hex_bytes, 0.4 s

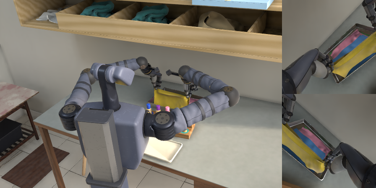R 183 997 1591, -4 100 -6, 44 7 90, 0, tips 16 34 123, 24 45 124, 6 42 123, -10 43 56, -22 41 51. L 2 998 1715, -4 100 -6, -68 -7 -73, 0, tips 19 -39 123, 26 -51 125, 5 -39 121, -10 -43 56, -22 -42 51. Base. Camera 1128, -5 52 85, 100 10 0

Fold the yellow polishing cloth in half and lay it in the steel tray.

7D39228F386581680AFFF8008008008008008008008008008008008008008008007DD6E58F0795809817FFF800800800800800800800800800800800800800800800800800800
